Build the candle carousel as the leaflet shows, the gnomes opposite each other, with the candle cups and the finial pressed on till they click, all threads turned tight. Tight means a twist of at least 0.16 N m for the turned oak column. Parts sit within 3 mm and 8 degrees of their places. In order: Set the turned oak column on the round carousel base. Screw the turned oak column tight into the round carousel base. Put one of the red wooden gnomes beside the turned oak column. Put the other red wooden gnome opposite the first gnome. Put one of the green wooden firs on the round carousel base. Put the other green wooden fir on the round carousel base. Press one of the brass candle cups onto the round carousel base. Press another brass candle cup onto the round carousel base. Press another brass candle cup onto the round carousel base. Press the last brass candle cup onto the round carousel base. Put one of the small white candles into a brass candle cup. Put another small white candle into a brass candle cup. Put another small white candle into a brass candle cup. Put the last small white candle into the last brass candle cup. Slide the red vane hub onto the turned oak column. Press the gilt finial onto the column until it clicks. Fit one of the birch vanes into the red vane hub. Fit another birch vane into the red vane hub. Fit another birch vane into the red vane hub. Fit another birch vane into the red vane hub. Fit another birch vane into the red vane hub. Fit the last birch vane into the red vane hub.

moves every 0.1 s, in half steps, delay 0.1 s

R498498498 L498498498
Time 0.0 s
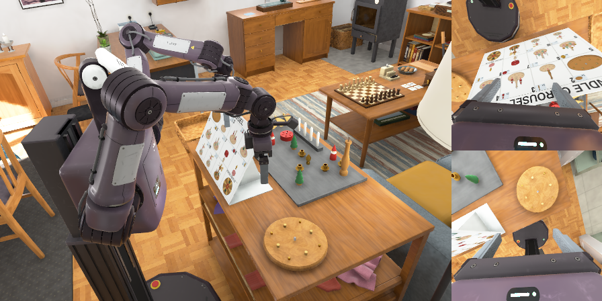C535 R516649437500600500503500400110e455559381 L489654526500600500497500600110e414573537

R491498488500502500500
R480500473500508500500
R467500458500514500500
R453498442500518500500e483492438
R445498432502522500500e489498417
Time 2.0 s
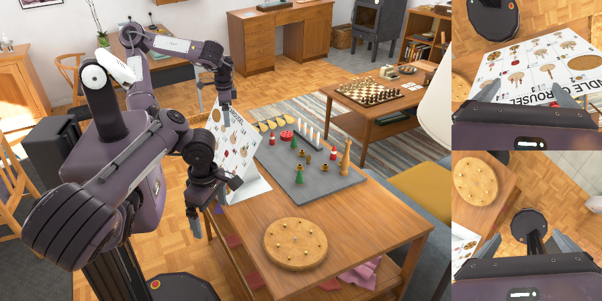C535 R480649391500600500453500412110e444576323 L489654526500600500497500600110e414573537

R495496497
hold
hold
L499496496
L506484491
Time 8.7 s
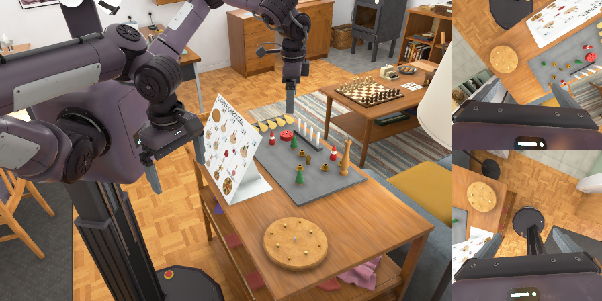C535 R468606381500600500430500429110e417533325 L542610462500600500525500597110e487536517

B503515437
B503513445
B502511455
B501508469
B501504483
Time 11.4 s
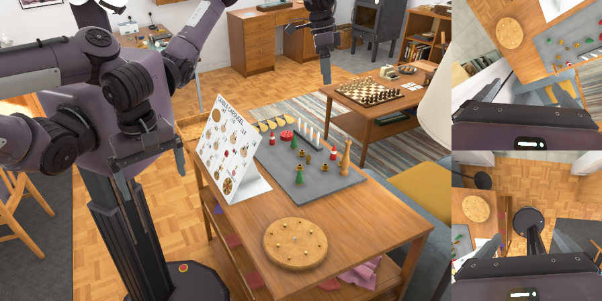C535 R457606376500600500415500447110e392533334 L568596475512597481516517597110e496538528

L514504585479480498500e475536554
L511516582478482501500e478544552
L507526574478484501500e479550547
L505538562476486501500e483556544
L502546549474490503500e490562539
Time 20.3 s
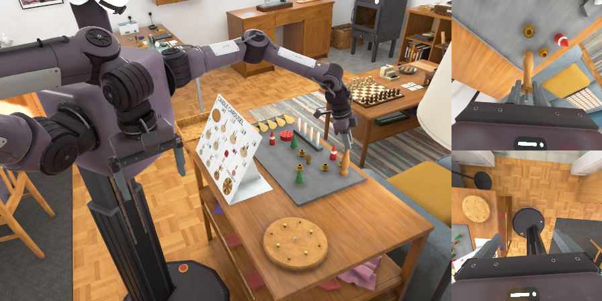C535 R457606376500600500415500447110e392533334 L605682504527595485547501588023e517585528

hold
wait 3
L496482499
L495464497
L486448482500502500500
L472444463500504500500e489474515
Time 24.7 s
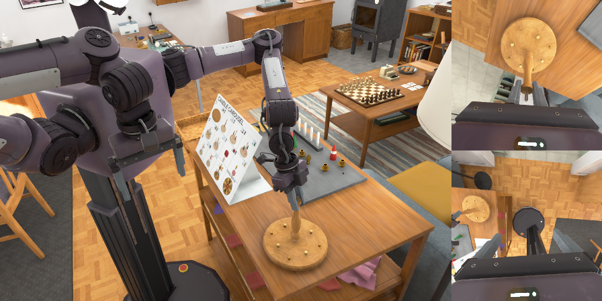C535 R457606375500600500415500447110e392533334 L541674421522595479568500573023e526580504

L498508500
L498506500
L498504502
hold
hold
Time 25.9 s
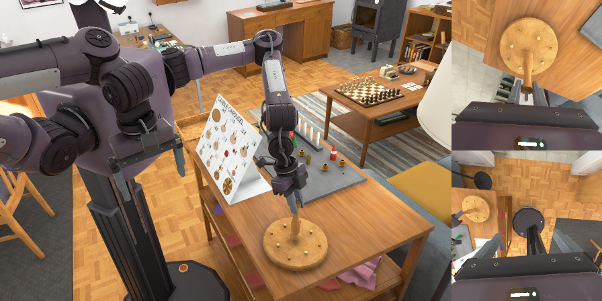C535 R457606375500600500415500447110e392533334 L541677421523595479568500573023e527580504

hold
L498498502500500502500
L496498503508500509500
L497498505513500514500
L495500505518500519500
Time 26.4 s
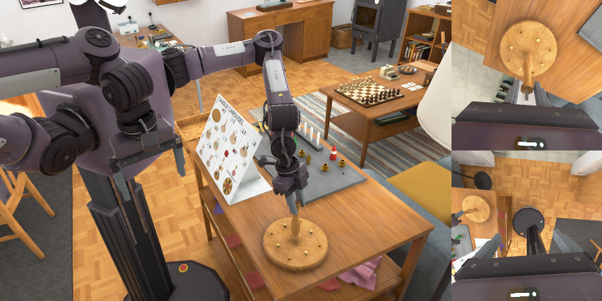C535 R457606376500600500415500447110e392533334 L541677421519597482569500573031e527580502

L495502505523500522500
L495500505521500520500
L495498505516500517500
L495498503510500510500
L496498503
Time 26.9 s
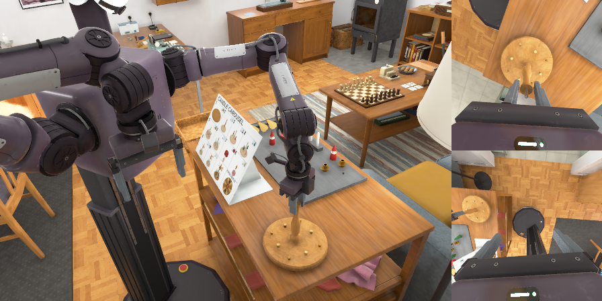C535 R457606375500600500415500447110e392533334 L540677422501600499568500573031e528579491

hold
hold
L498498502500500500484
hold
hold
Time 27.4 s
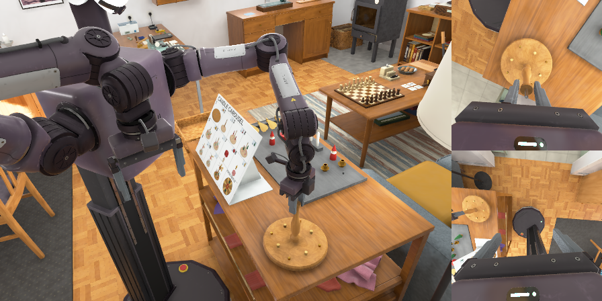C535 R457606375500600500415500447110e392533334 L540677422500600500568500573031e528579489

hold
hold
L498502500
L498504500498506500500
L498506502498544500500e499488494
L498506502500586500500
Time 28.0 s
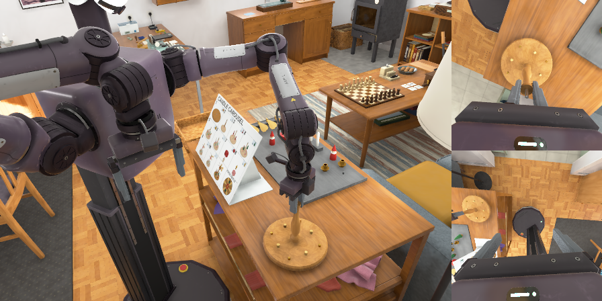C535 R456606375500600500415500447110e392533334 L540677422500600500573500568023e528579489

L498506502500602500500
L498506502500606500500
L498506502500606500500e497476486
L498506502500606500500
L498506502500606498500
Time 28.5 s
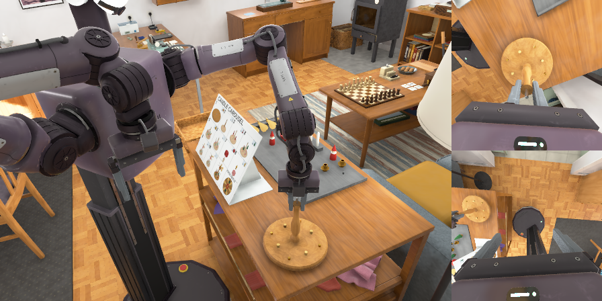C535 R456606375500600500415500447110e392533334 L540677422500600499598500478023e528573487

L498504502500606498500
L498504502500606500500e499496486
L498504502500606500500
L498504502500606498500e500504492
L498504502500606498500e501510496
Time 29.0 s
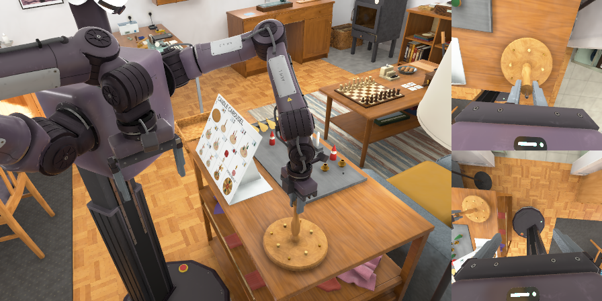C535 R457606375500600500415500447110e392533334 L540677422499600500533500406023e527569485

L498504502500606500500
L498504502500606500500e501504494
L498504502500606500500
L498504502500606500500e502508498
L498504502500606500500
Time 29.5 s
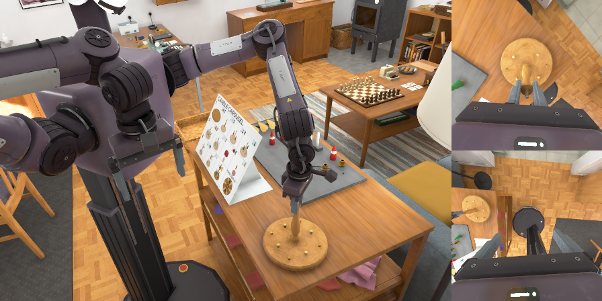C535 R456606375500600500415500447110e392533334 L540677422499600500438500422023e527569485

L498504502500606500500e502506498
L498504502500606500500
L498504502500606500500e501506496
L498504502500606500500
L498504502500606500500e501508496
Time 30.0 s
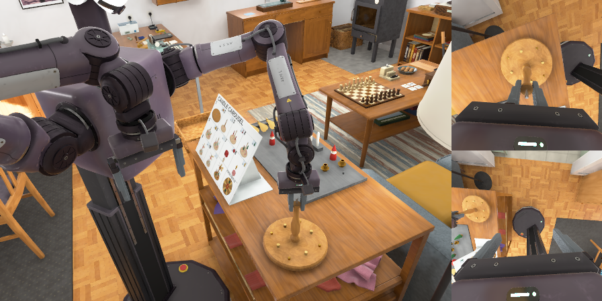C535 R456606375500600500415500447110e392533334 L540677422500600501401500511023e527569484

L498504502500606500500
L498504502500606500500e500502500
L498504502500606500500
L498504502500598500500
L498504502500560500500
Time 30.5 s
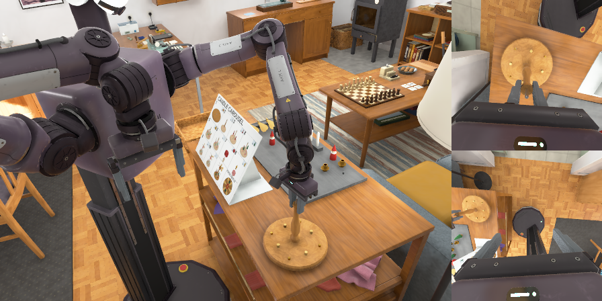C535 R456606375500600500415500447110e392533334 L540677422500600500456500590023e527568484

L498504502500522500500
hold
hold
L498504502500500500510
hold
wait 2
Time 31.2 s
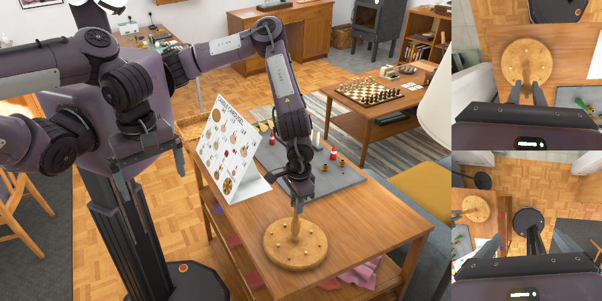C535 R456606375500600500415500447110e392533334 L540677422500600500472500596023e526566483

L498500502500494500500
L498498500500456500500
L496498501500416500500
L498498502500398500500
L500498502500394500500
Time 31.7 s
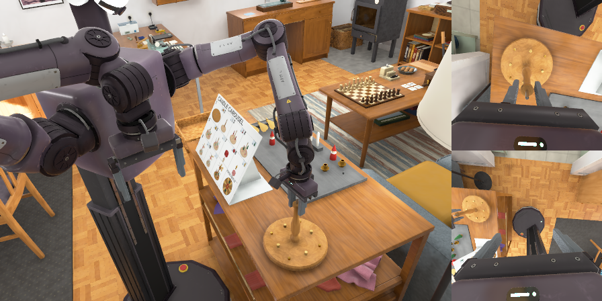C535 R457606375500600500415500447110e392533334 L540678422500600501442500581033e527569484

L498500502500394500500
L498500502500396500500
L498498500500396498500
L496498501500396498500
L496500503500396500500e501518504
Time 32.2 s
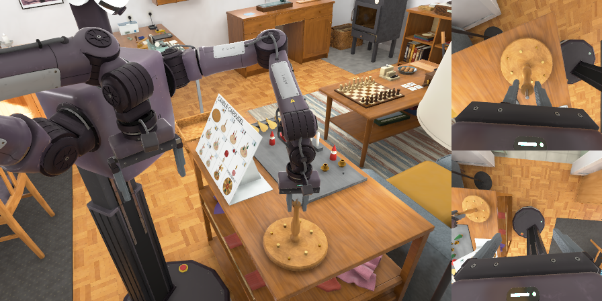C535 R457606375500600500415500447110e392533334 L540678422500600500400500494033e528577488

L498500500500396500500
L498498500500396500500
L498498500500394500500e502502500
L498500502500394500500
L500500500500396500500e499506496
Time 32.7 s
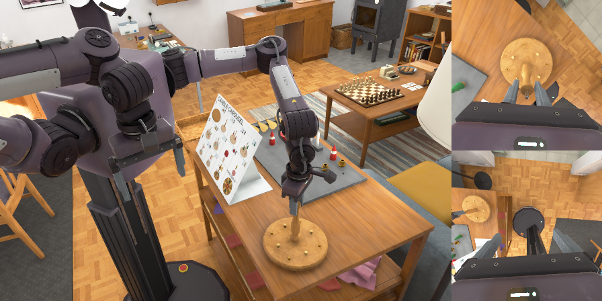C535 R457605375500600500415500447110e392533334 L540678422499600500453500412033e528581490

L498502502500396500500e499502494
L498496500500396500500
L498496502500396500500e499500496
L498498502500396500500e501496494
Re506494499 L498498500500396500500
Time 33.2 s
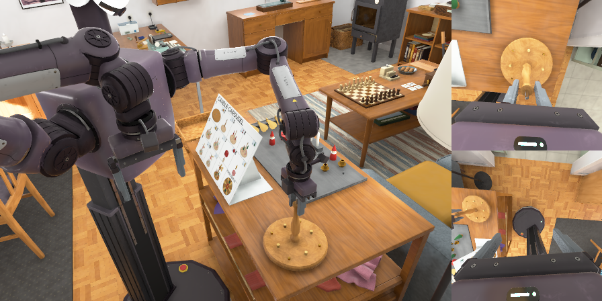C535 R457606375500600500415500447110e391533335 L540678422500600500549500413033e528581490

L498500500500394500500e499504496
L496502503500396500500e499498494
L500496500500396500500e501488494
L498500502500394500500
L498498500500396500500e499504496
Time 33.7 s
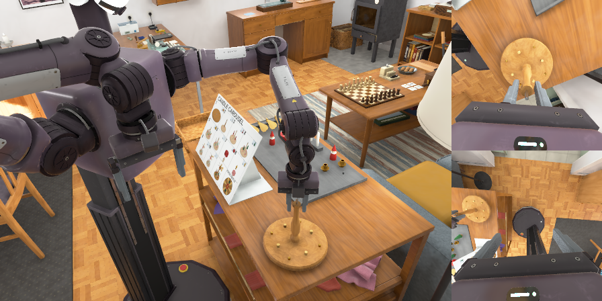C535 R457606375500600500415500447110e392532334 L540678422500600500600500496033e528581490

L496500503500396500500e498498492
Re502502502 L498496500500396500500
L498498502500394500500
L500498500500402500500
L498502502500440500500
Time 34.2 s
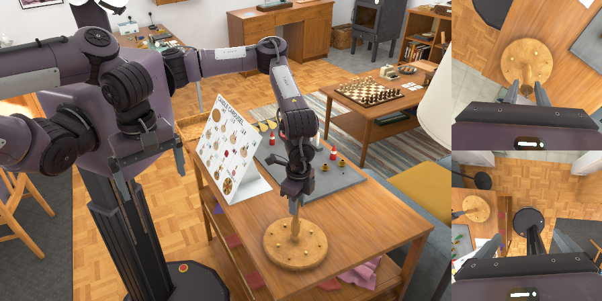C535 R457605375500600500415500447110e392533334 L540677422501600500556500583033e528583490

hold
L496498503500498500500
L496498501500500500482
hold
hold
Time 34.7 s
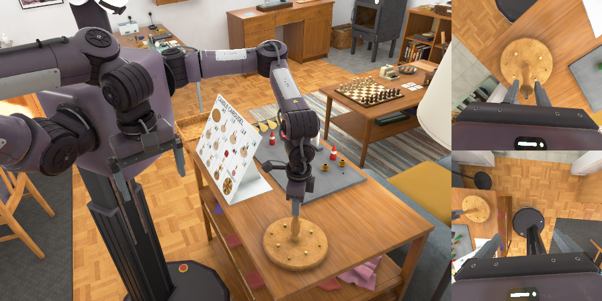C535 R457606375500600500415500447110e392533334 L540678422501600500532500595033e528585491

hold
L498498502
hold
hold
L498502502
L498504502500508500500
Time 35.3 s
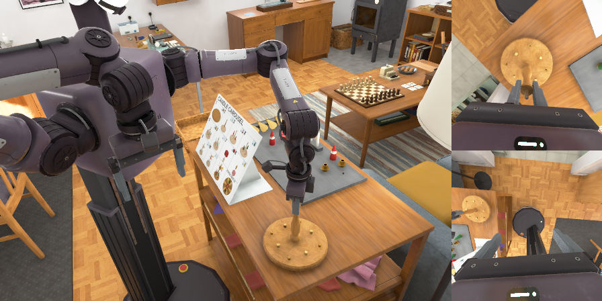C535 R457606375500600500415500447110e392533334 L540678422501600500532500595023e528585491

L498504502500546500500
L498504502500586500500
L498504502500604500500e500478492
L498504502500608500500
L498504502500610500500
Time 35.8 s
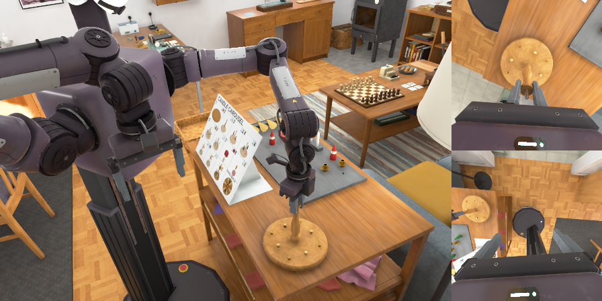C535 R457606375500600500415500447110e392533334 L540678422501600500577500564023e528582490

L498504502500608500500
L498504502500608500500e498480482
L498504502500608500500
L498504502500608500500
L498504502500610500500e496476482
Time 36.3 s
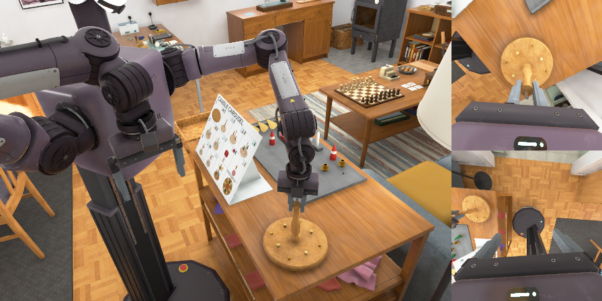C535 R456606375500600500415500447110e392532334 L540678422500600499594500467023e528576488

L498504502500608500500
L498504502500608498500
L498504502500608498500e498490488
L498504502500608500500
L498504502500608500500e500504492
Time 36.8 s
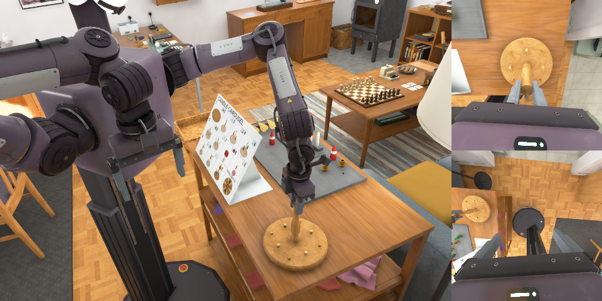C535 R456606375500600500415500447110e392533334 L540678422499600500519500402023e527570485

L498504502500608500500
L498504502500610500500e501506496
L498504502500610500500e502510500
L498504502500608500500e502508498
L498504502500608500500e501506496
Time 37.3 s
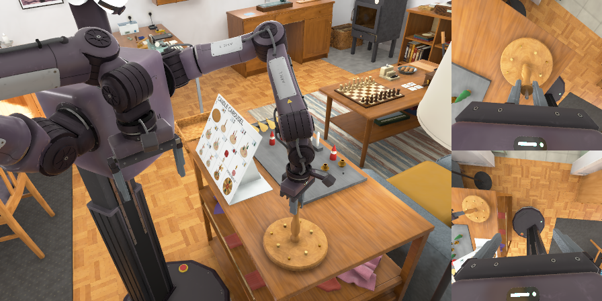C535 R456606375500600500415500447110e392533334 L540678422499600500425500434023e527570485

L498504502500608500500
L498504502500608500500e501506496
L498504502500608500500
L498502502500608500500e500502500
L498502502500608500500
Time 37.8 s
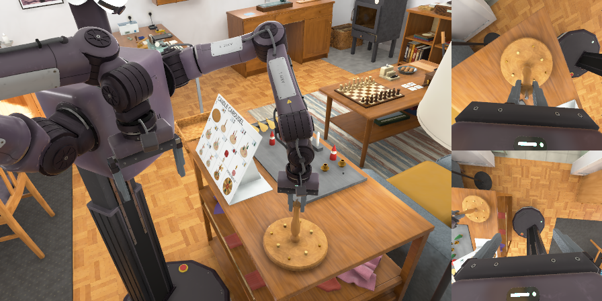C535 R457606375500600500415500447110e392533334 L540678422500600501405500530023e527569484

L498502502500608500500
L498502500500610500500
L498502500500600500500
L498502502500560500500
L498502502500522500500
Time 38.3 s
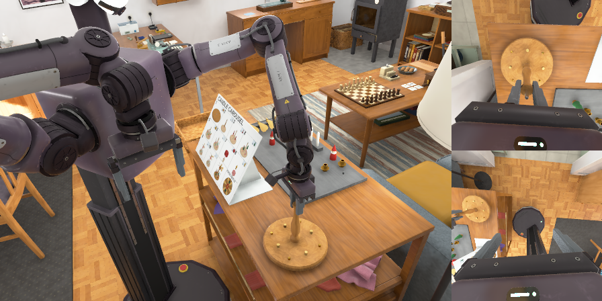C535 R456606375500600500415500447110e392533334 L540678422501600500475500597023e526565482

hold
hold
L498502502500500500510
hold
hold
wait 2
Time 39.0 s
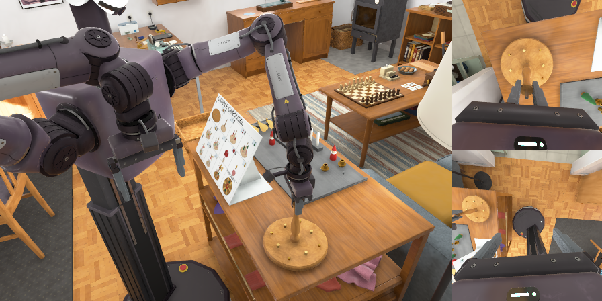C535 R456606375500600500415500447110e392533334 L540678422500600500485500599023e525564482

L498502502500498500500
L498498500500490500500
L498498500500454500500
L498498500500414500500
L498500502500396500500
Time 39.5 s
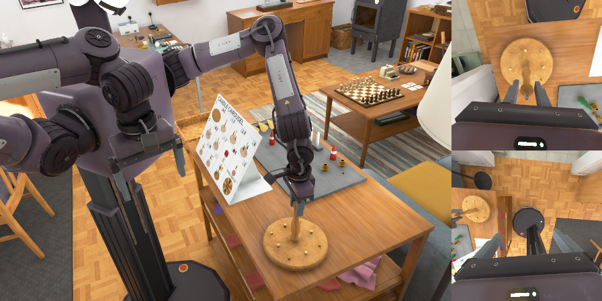C535 R457606375500600500415500447110e392533334 L540678422500600500469500595033e526566482

L498500502500394500500
L498500502500394500500
L498498502500394500500
L498498500500394500500
L498498500500394500500e503520504
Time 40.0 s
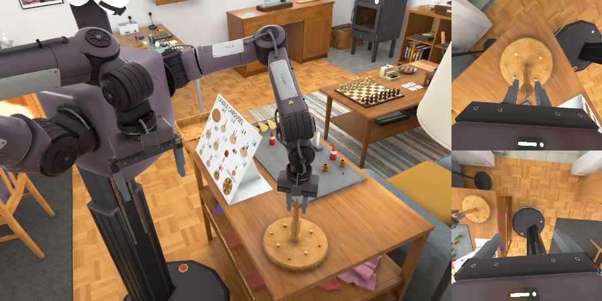C535 R457606375500600500415500447110e392533334 L540678422500600500403499524033e528574486

L498500502502394500500
L498500502502394500500
L498500500500394498500
L498498500500394498500
L496498501500394500500e500518502
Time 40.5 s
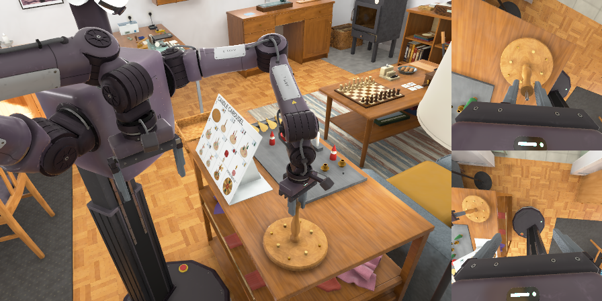C535 R457606375500600500415500447110e392533334 L540679422499600500429500429033e528580489

L498498502500394500500e499500496
L498500502500394500500
L498498500500392500500e500508500
L498500500500392500500e499500496
L498498500500394498500
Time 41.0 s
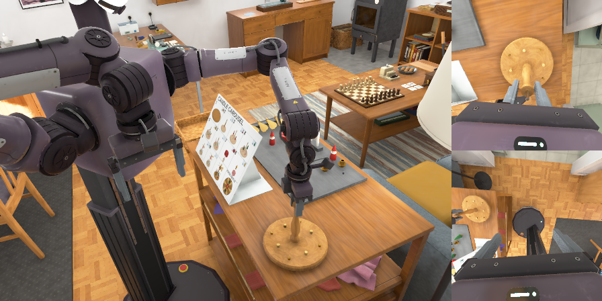C535 R457606375500600500415500447110e392532334 L540679422499600500525500403033e528583490

Re504502501 L498498500500394500500e501498494
L498498502500394500500
L498498500500394500500e499500496
L498500502500394500500e501494496
L498498500500394500500e501500496
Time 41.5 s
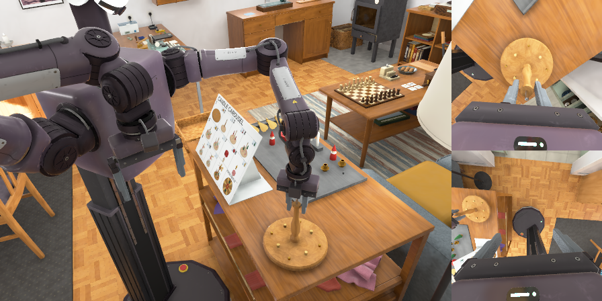C535 R457606375500600500415500447110e392533334 L540679422500600499596500471033e528583490

Re506498499 L498500500500392500500e501500494
L498500502500394500500
L498498502500394500500e499498496
L498498502500394500500
L498496500500402500500e499508496
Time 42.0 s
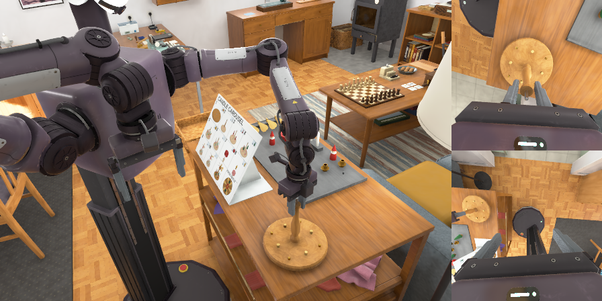C535 R457606375500600500415500447110e392533334 L540679422501600500574500567033e528582490

L498500502500438500500
hold
L498500502500498500500
L498498500500500500482
hold
hold
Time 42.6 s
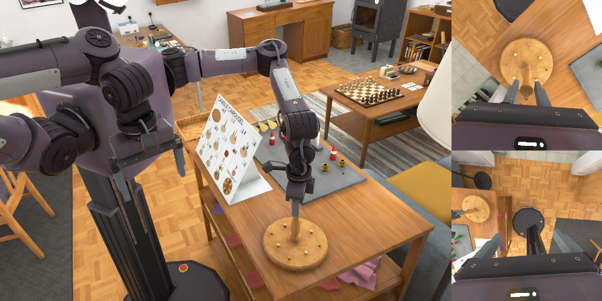C535 R457606375500600500415500447110e392533334 L540679422501600500535500594033e528584490

hold
hold
hold
hold
L498502502
L498504502500508500500
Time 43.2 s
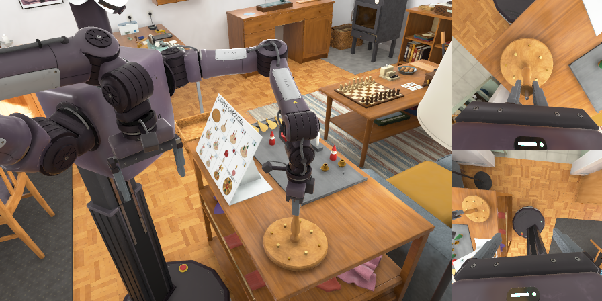C535 R457606375500600500415500447110e392533334 L540678422500600500535500594023e528584490

L498504502500546500500
L498506502500586500500
L498504502500604500500e500478492
L498504502500608500500
L498504502500610500500
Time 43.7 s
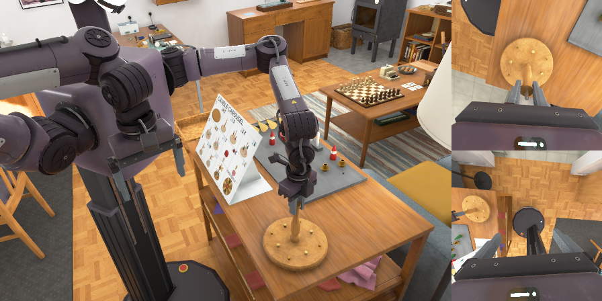C535 R456605375500600500415500447110e392532334 L540679422500600500585500553023e528581489

L498504502500608500500e498478490
L498504502500608500500
L498504502500608500500
L498504502500608500500e497476484
L498504502500608500500
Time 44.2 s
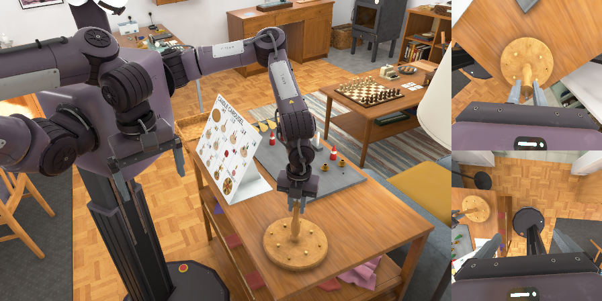C535 R456606375500600500415500447110e392533334 L540679422500600499589500455023e528575487

L498504502500608498500
L498504502500608498500e498490490
L498504502500608500500e500500490
L498504502500608500500e501504494
L498504502500608500500e501506496
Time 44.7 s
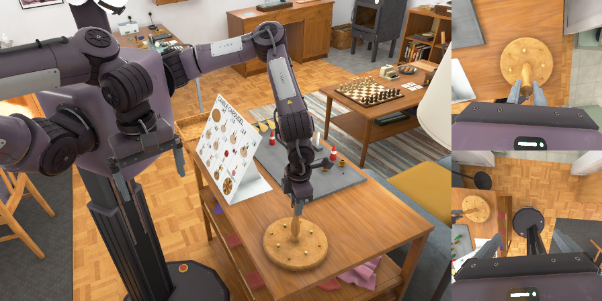C535 R456606375500600500415500447110e392533334 L540679422499600500507500400023e527570485

L498504502500608500500e501504494
L498504502500608500500e502508498
L498504502500608500500
L500504502500608500500e501504494
L498504502500610500500
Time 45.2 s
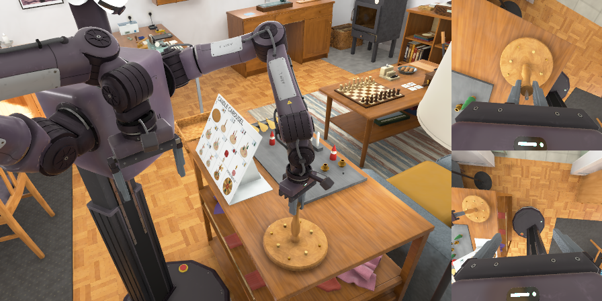C535 R456606375500600500415500447110e392533334 L540679422499600501418500443023e527570484

L498504502498608500500e500502500
L498504500500608500500e501508496
L498504502500608500500e501506496
L498504502500608500500e502508498
L498502500500608500500
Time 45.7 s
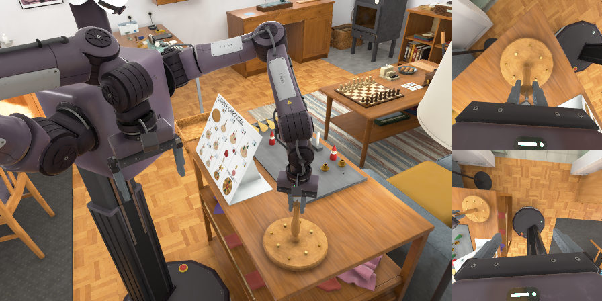C535 R457606375500600500415500447110e392533334 L540679422500600501409500542023e527570484

L498502500500608500500
L498502500500608500500
L498502502500600500500
L498502502500562500500
L498502502500522500500
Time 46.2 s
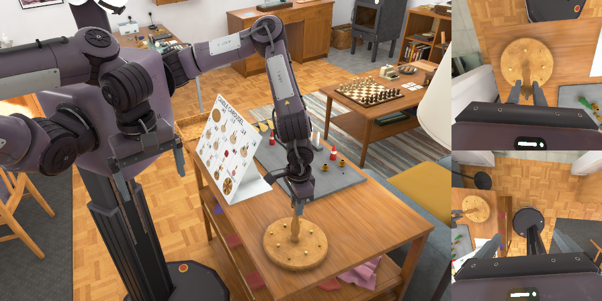C535 R456606375500600500415500447110e392533334 L540679422500600500482500598023e526565482

hold
hold
L498502502500500500510
L498502502500500500509
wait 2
L498500500500492500500
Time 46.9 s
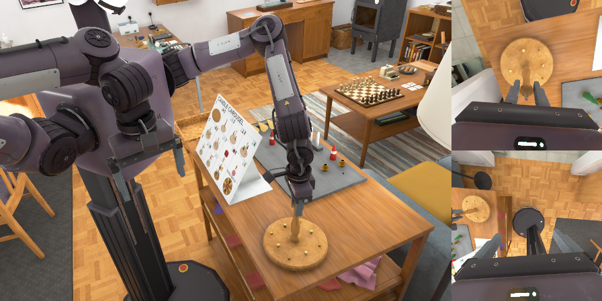C535 R457606375500600500415500447110e392533334 L540679422500600500487500599033e526565481

L498498500500454500500
L498498500500414500500
L496500503500396500500
L498500502500392500500
L498498500500392500500
